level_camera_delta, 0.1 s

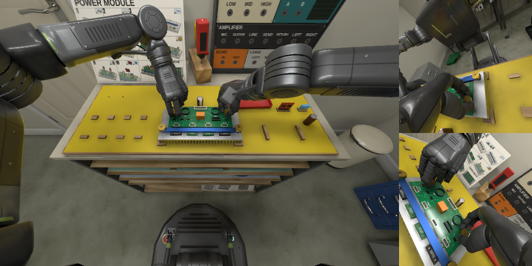R 91 337 300, 0 100 0, -44 0 90, 12, tips 20 34 123, 24 58 124, 5 63 125, -10 43 56, -22 42 51. L -91 337 303, 0 100 0, -44 0 90, 13, tips 21 -33 124, 24 -59 125, 5 -62 125, -10 -43 56, -22 -42 51. Base. Head 0 45. Camera 410, 0 84 54, 100 0 0

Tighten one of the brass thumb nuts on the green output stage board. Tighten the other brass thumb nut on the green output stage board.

R502499502500501500488t502525490i498490496m500483493r500499500l500500500 L500500500500501500488t487475489i498512495m500510495r500500500l501501500 B500500500
